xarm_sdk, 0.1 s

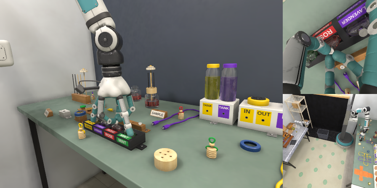R 355 -351 54, 0 0 -100, 100 0 0, 7, tips 0 -11 133, 89 -29 145, 8 10 133, -7 9 133, -95 -31 143. Base. Camera 50 -743 249, 72 66 -21, 66 -75 -5
arm.set_servo_cartesian([354.7, -351.1, 53.7, -179.9, 0.0, 90.1])
arm.set_gripper_position(39)
arm.move_thumb(0.0, -11.0, 132.8)
arm.move_index(88.8, -28.6, 145.3)
arm.move_middle(7.6, 10.1, 132.8)
arm.move_ring(-6.8, 9.1, 132.7)
arm.move_little(-95.1, -30.8, 143.1)
base.move(0.0, 0.0, 0.0)

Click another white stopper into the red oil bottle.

arm.set_servo_cartesian([354.7, -351.0, 52.4, -179.9, 0.0, 90.1])
arm.set_gripper_position(0)
arm.move_thumb(0.0, -9.0, 131.8)
arm.move_index(88.4, -28.4, 145.5)
arm.move_middle(6.6, 8.1, 131.8)
arm.move_ring(-5.8, 7.1, 131.7)
arm.move_little(-96.2, -30.8, 142.1)
base.move(0.0, -0.1, 0.0)
